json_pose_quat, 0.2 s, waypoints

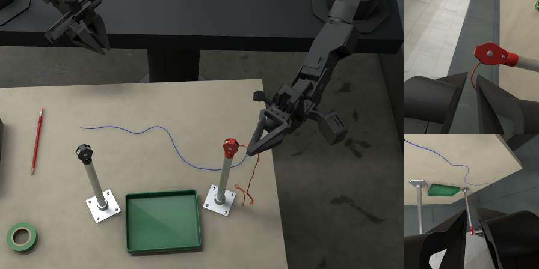R 327 -144 184, 56 68 -48, -79 61 -5, 14. L 622 154 304, 79 -62 -3, -1 3 -100, 14. Camera 1031 22 1178, -45 4 -89, 1 100 4
{"right": {"position": [0.327, -0.144, 0.184], "rotation": [0.469, -0.390, 0.765, 0.205], "gripper": 0.014}, "left": {"position": [0.622, 0.154, 0.304], "rotation": [0.311, -0.307, 0.648, -0.624], "gripper": 0.014}}

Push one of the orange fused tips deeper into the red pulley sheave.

{"right": {"position": [0.327, -0.144, 0.183], "rotation": [0.464, -0.396, 0.765, 0.204]}, "left": {"position": [0.622, 0.152, 0.304], "rotation": [0.309, -0.303, 0.652, -0.622]}}
